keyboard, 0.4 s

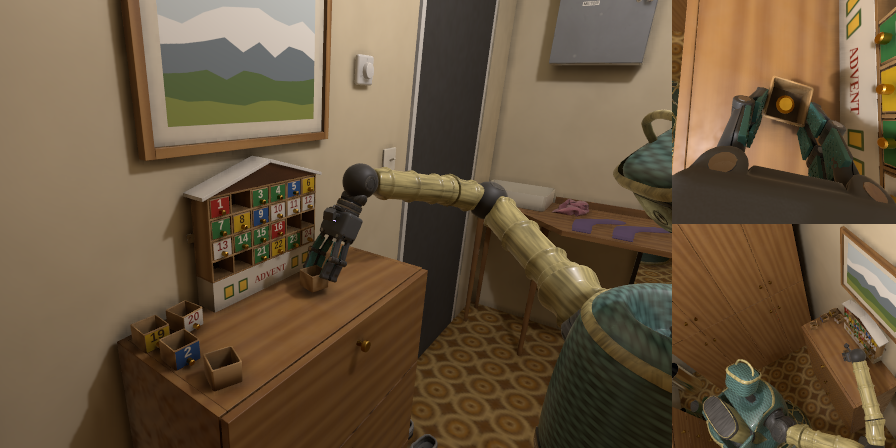R -20 411 893, -37 87 -32, -65 0 76, 51. Camera 468, 1 32 95, 100 -3 0

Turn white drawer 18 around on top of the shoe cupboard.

> a3 r2 s6 e16 x12
